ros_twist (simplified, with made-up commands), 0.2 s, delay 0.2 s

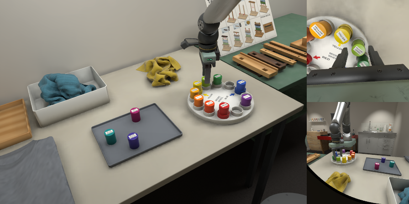R 153 -511 836, 0 0 -100, -51 -86 1, 50. Base. Camera 715 156 1361, -34 -73 -60, -87 48 -9

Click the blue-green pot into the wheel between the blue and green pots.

twist: {linear: {x: 0.213, y: 0.026, z: 0.040}, angular: {x: 0.00, y: 0.01, z: -0.08}}
gripper: {position: 0.050}
cmd_vel: {linear: {x: 0.000, y: 0.000}, angular: {z: 0.00}}
